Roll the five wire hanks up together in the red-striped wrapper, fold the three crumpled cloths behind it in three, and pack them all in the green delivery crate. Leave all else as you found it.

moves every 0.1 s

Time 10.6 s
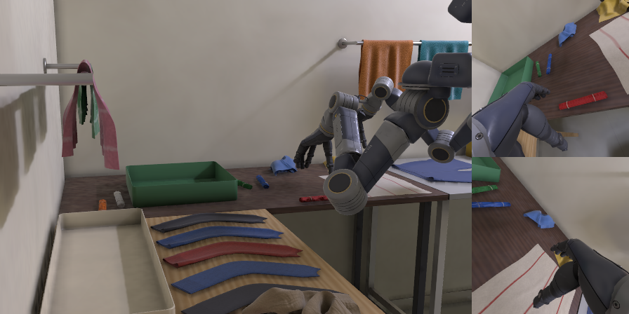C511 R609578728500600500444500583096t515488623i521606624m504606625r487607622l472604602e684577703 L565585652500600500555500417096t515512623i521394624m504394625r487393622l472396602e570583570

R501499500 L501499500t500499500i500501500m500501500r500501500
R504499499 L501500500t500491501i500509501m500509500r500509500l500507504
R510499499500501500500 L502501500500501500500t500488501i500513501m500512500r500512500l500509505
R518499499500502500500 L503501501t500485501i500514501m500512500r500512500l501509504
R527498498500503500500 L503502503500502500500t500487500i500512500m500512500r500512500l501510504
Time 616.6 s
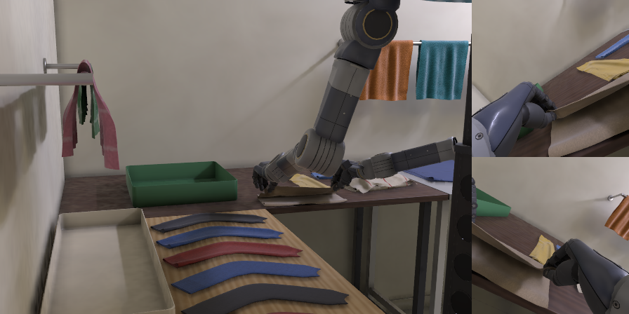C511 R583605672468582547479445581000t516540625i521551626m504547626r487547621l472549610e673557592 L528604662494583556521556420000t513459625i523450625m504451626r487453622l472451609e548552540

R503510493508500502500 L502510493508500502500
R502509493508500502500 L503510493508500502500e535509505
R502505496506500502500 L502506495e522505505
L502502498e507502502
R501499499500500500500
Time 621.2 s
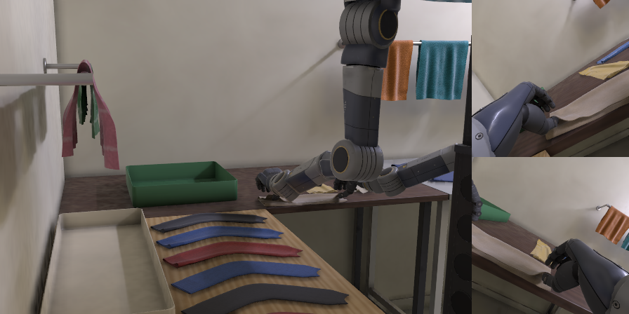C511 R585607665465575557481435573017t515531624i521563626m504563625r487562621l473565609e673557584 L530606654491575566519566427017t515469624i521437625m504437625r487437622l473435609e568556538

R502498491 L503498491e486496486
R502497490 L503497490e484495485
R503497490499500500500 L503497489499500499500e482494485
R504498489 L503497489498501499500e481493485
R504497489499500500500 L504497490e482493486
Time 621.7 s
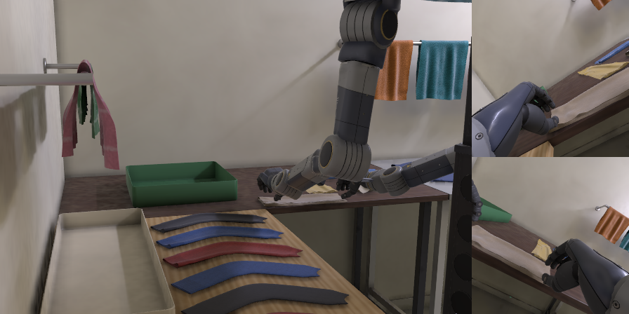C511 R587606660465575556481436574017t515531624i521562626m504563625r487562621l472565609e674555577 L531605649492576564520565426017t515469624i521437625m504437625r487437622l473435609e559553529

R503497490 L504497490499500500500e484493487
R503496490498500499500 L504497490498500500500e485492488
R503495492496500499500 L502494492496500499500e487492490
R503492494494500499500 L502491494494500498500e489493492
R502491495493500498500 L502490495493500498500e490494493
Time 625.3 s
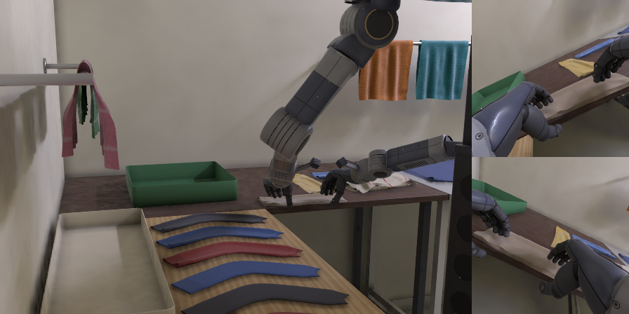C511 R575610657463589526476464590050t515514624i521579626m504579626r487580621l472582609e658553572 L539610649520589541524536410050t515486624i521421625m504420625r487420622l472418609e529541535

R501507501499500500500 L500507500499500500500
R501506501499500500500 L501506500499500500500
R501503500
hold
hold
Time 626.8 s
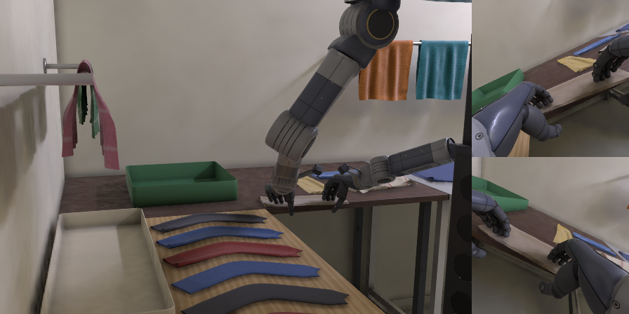C511 R576614654463589526476464590050t515514624i521579626m504579626r487580621l472582609e661554571 L540614645519589541524536410050t515486624i521421625m504420625r487420622l472418609e531542533

R503500493 L502499493
R503500494 L502500494
R502500494 L502500494501500500500
R502500494501500500500 L503499494
hold
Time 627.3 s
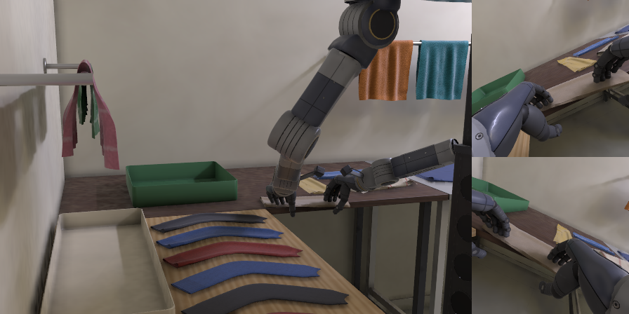C511 R577614650462589527476462590050t515514624i521579626m504579626r487580621l472582609e663554570 L541614642520589542524537410050t515486624i521421625m504420625r487420622l472418609e532542530

hold
hold
hold
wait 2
L501495500
L500491502
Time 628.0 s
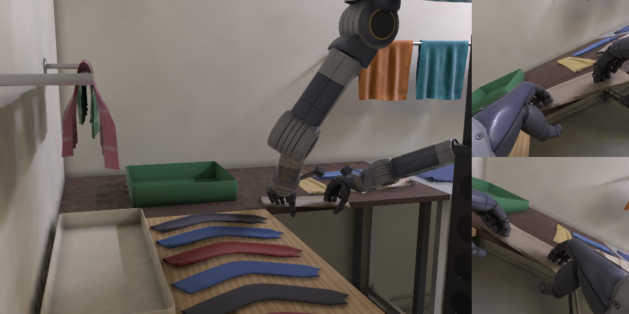C511 R577614651463589527476462590050t515514624i521579626m504579626r487580621l472582609e663554571 L541613642520589542524537410050t515486624i521421625m504420625r487420622l472418609e532542529

L499492505
L499496509499500500500
L499499510
L499500509499500500500
L499502506
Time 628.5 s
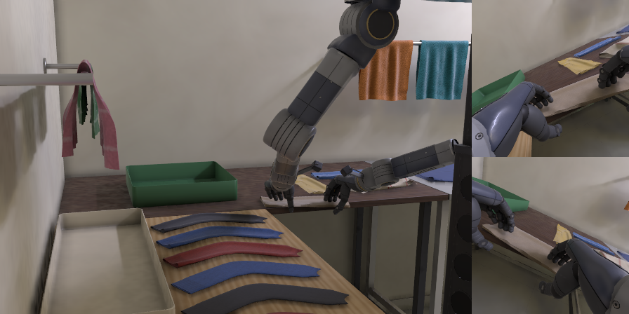C511 R577614651463589527476463590050t515514624i521579626m504579626r487580621l472582609e663554571 L540611646520589541524536410050t515486624i521421625m504420625r487420622l472418609e530541533

R502499499 L500505502
L501506500
L501505500
L502503498
L503501495
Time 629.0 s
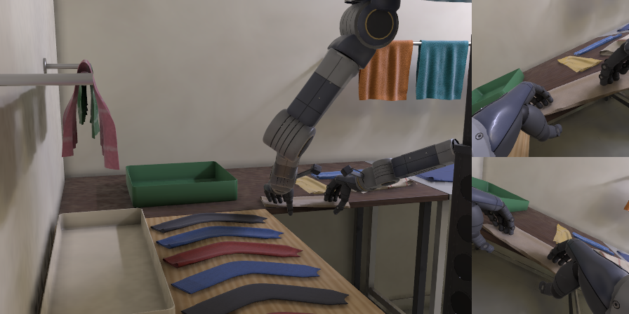C511 R577614650463589527476463590050t515514624i521579626m504579626r487580621l472582609e664553570 L539614647520589541524536410050t515486624i521421625m504420625r487420622l472418609e530542535

L503500494
L502499494501500500500
L502500494
L502500494r500501500
L502499495
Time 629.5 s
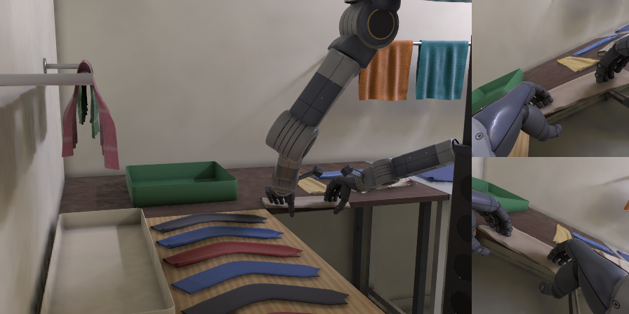C511 R577614650463589527476463590050t515514624i521579626m504579626r487580621l472582609e664553570 L540614644520589542524537410050t515486624i521421625m504420625r487419622l472418609e531542532

L502500494500500501500
L502500494
L503499495501500500500
L502499497r500502500
Lr500501500
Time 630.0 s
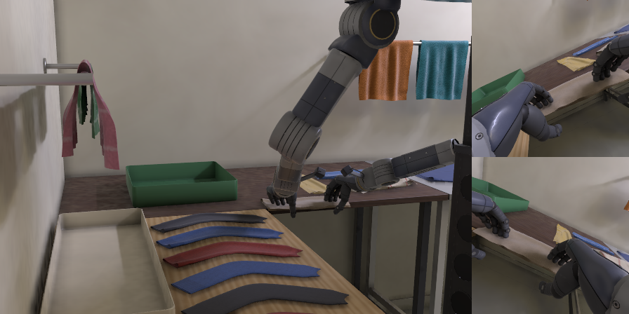C511 R577614650463589527476463590050t515514624i521579626m504579626r487580621l472582609e664553570 L541614641519589542524538410050t515486624i521421625m504420625r487420622l472418609e533542529

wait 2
L501500499
R501500499
R501502499504500501500 L501501499504500501500
R501504498509500502500 L501502498509500503500
R501504498511500503500 L502503498511500503500
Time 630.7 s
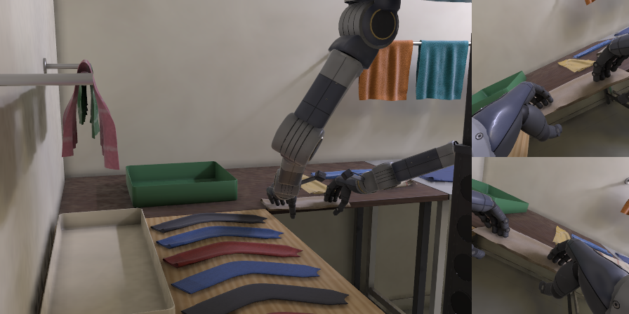C511 R577615650462586533477456587050t515514624i521579626m504579625r487580621l472582609e667555575 L541615641517586548523544413050t515486624i521421625m504420625r487420622l472418609e535543528

R501504498511500504500 L502503498511500503500
R501503499511500503500 L502503498511500503500
R501503499510500503500 L502503498511500502500
R502504500510500503500 L501503499510500502500
R502503500509500502500 L501503499509500502500
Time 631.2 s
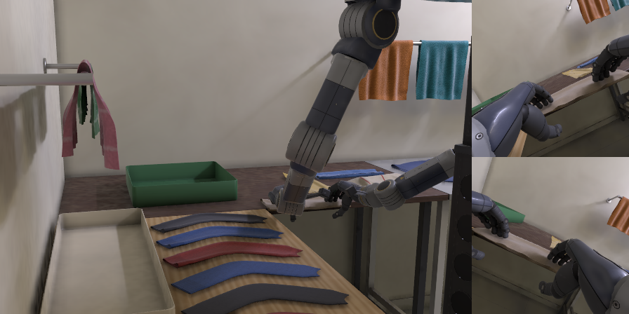C511 R577616651457575549480438576050t515514624i521579626m504579625r487580621l472582609e670557585 L541616641513575564520562424050t515486624i521421625m504420625r487421622l472418609e542547529

R500501498506500502500 L501502499506500501500
R500500498502500501500
hold
R501499500
hold
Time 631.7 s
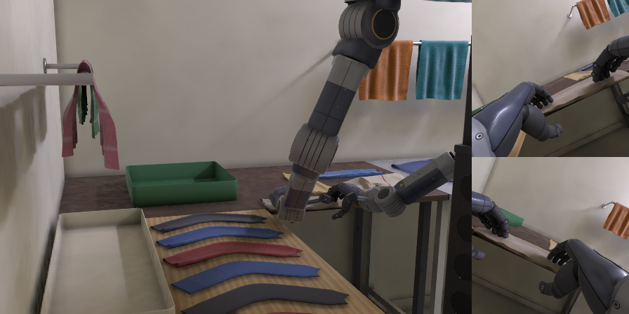C511 R577617651456572553481434573050t515514624i521579626m504579625r487580621l472582609e668557584 L541617641512572568520566427050t515486624i521421625m504420625r487421622l472418609e543548530

hold
hold
R501499500t500505500i500495500m500495500r500495500l500494500 L501498500t500495500i500505500m500505500r500505500l500505500
R500498501 L501498501
R500497502t500505500i500494500m500495500r500495500l500494500 L500497502t500495500i500505500m500505500r500505500l500505500
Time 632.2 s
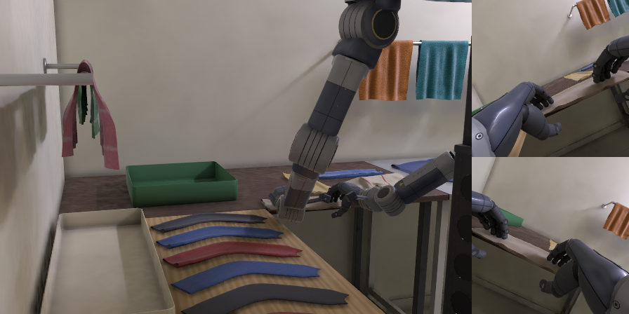C511 R577616651456572553481434573042t515518624i521575626m504575626r487576622l472577609e668557584 L541616642513572568520566427042t515482625i521425625m504425625r487424622l472423609e543548530

R500497502t500504500i500494500m500494500r500495500l500494500 L500497502t500496500i500505500m500505500r500505500l500505500
R501498502t500504500i500494500m500495500r500495500l500494500 L500497501t500496500i500505500m500505500r500506500l500505500
R501498502t500504500i500494500m500494500r500495500l500494500 L500498501t500496500i500505500m500505500r500506500l500505500
R501498501t500504500i500494500m500494500r500495500l500495500 L500498502t500495500i500505500m500505500r500506500l500505500
R501497502t500504500i500494500m500494500r500495500l500495500 L500498502t500495500i500505500m500505500r500506500l500505500
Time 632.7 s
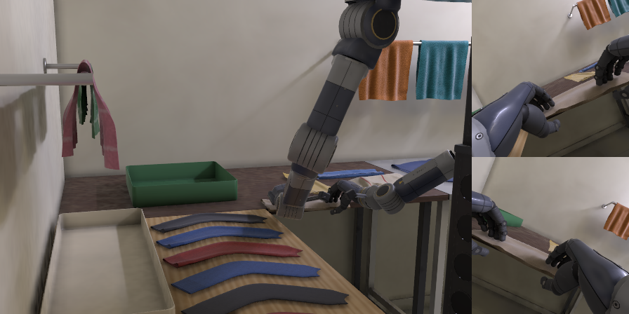C511 R576615652456572553481434573029t515524624i521566626m504568626r487569622l472569609e668557584 L541615643513572568520566427029t515476625i521432625m504432625r487432622l472430609e542548530

Rt500504500i500494500m500494500r500495500l500495500 L500498501t500495500i500505500m500505500r500506500l500505500
R500498502t500504500i500494500m500493499r500495500l500495500 L500498501t500495500i500505500m500505500r500506499l500505500
R500498502t500505500i500494500m500493499r500495500l500495500 L500498502t500495500i500505500m500505500r500507499l500505500
R500498501t500505500i500493499m500493499r500495500l500496500 L501498502t500495500i501505500m500505500r500507499l500505500
R500498501t500505500i500493500m500494500r500495500l500496500 L501498502t500495500i501505500m500505500l500506500
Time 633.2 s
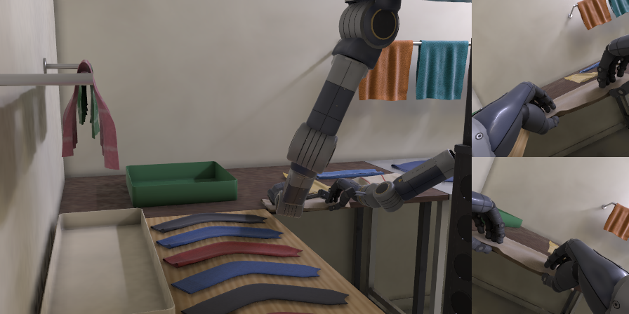C511 R576614653456572553481434573012t515531624i521555625m504560626r487561622l472560609e668557584 L540614644512572568519566427013t515468625i521441625m504440626r487439622l472439609e542548531

R500498501t500505500i500494500m500494499r500494500l500496500 L500498501t500495500i500505500m500505500r500506500l500506500
R500498502t500505500i500494499m500493499r500494500l500496500 L500498501t500495500i500505500m500506500r500506500l500506500
R500498502t500505500i500494498m500493499r500494500l500495500 L501498502t500494500i500506500m500506500r500506499l501506500
R501498501t500505500m500494500r500493499l500495500 L501498502t500494500i500506500m500506500r501507499l501506500
R501498501t500506499m500494499r500493499l500495500 L500498502t500494500i500506499m500507499r501507499l500506500
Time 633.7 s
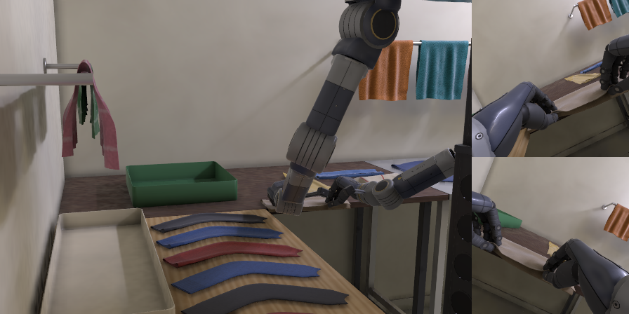C511 R576612655456572553481434573000t515536625i521549625m504553626r487553622l472553609e668557584 L540613645512572568519566427001t515463626i521447626m504446627r487446622l472448610e542548531

R500499502t500507499m500493499r501493499l500495500 L500498502t500492499i500506498m500508499r500506500
R500499502t500507499 L501498501i499505498m501504498r500506499
Rt500505499i500499500m500498499 Lt501485495i499508497m501506497
Rt501512496i499494498m501497498r500498500 L500500500t501478492i498512496m501507496
Rt502519493i499490496m501495497 Lt501477491i498513495m501508496
